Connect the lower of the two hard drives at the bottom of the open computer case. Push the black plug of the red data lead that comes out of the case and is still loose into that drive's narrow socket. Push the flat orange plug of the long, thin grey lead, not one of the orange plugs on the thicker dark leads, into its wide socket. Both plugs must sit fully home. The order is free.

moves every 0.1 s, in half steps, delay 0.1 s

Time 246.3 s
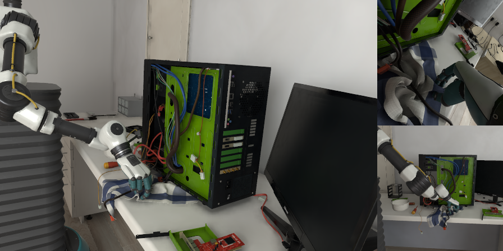C512 R466607467506600506581498441014t515530625i524558626m506561625r490540566l479539559e367535461

Rt500506499i500493499m500495500
Rt500506499i500494499m500495500
Ri500495500m500496500
Rt500504500i500496499m500496500
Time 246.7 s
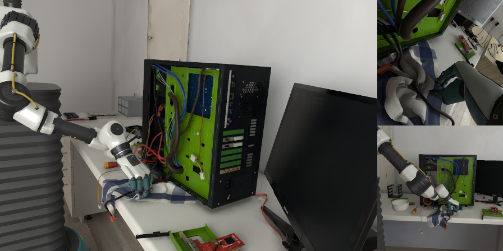C512 R466608467506600506581498441001t515536624i524550625m506554625r490540566l479539559e367535461

Rt500504500m500496500
Rt500505500i499497499
Rt500506499m500496500
Rt500503499i499498500m500497500
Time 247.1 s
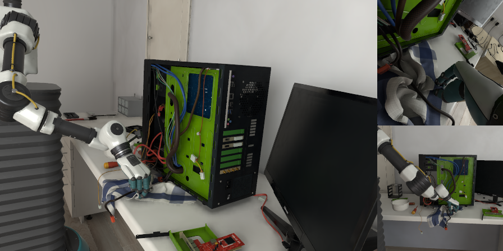C512 R466607467506600506581498441000t515537625i525549625m506551625r490540566l479539559e367535461

Rt501510497i498496499m500497499
Rt502517494i497493497m499494496r500500497l500500498
R499498502t502522492i497491496m499492495
Rm499492496l501500497
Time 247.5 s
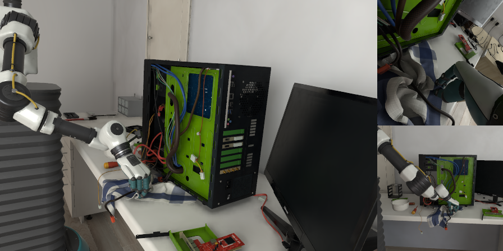C512 R466607467506600506581498441000t515537625i524549625m506550625r490540564l479539558e367535461

R500498500r500500497l501501497
hold
Ri496492497r500500497l500500498
Rr500501497l500500498
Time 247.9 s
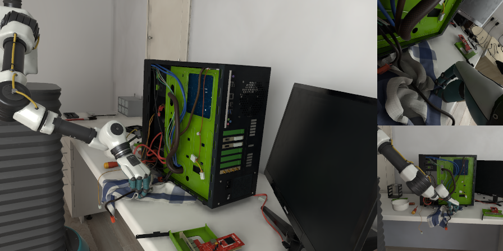C512 R466607467506600506580499441000t515538625i525549625m507550625r490540561l479540555e367535461

Rl500500498
Rr500501497l500501498
Rr500501498l500501498
R500496500
R502494497503500499500r500501499l500501499
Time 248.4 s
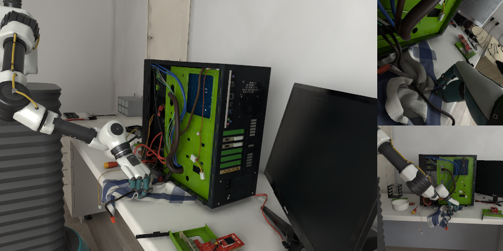C512 R466607467506600506580499441000t514538625i524549625m506550625r490541557l478541552e367535461

R505490489506500499500r500501499l500501499
R508488481508500496500
R510488475508498496500r500502499
R511490474509496494500
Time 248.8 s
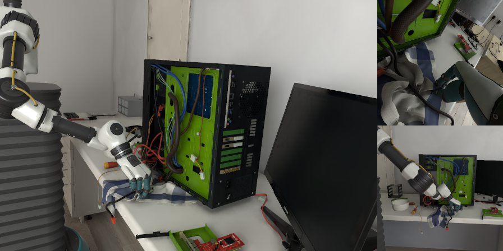C512 R467606464508599510580500441000t514538625i524549625m506550625r490542556l478542551e368532459

R510492475509496494500
R508496474509494494500
R511496474506494495500
R509500472506494495500
